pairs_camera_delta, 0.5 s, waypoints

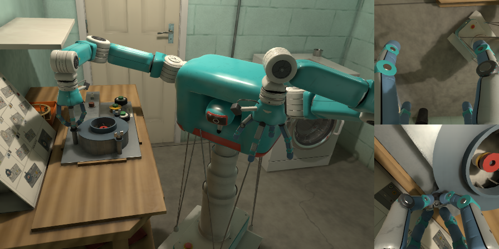R -394 -7 1009, -6 88 46, 40 45 -80, 16, tips 0 -15 123, 15 0 124, 0 15 123, -16 0 124. L 195 53 761, -6 88 47, -83 -30 46, 126, tips 0 73 123, 73 0 123, 0 -73 123, -73 0 123. Base. Camera 603, 6 -88 -47

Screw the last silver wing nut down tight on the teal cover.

R: position x=+18 y=-29 z=-8 rotation rx=+1.1 ry=-13.5 rz=-7.1 grip=+54 thumb thumb_x=+0 thumb_y=-27 thumb_z=+1 index index_x=+28 index_y=+0 index_z=-2 middle middle_x=+0 middle_y=+27 middle_z=+0 ring ring_x=-27 ring_y=+0 ring_z=-1 | L: position x=+0 y=+0 z=+0 | base forward=+0 left=+0 turn_left=+0.0
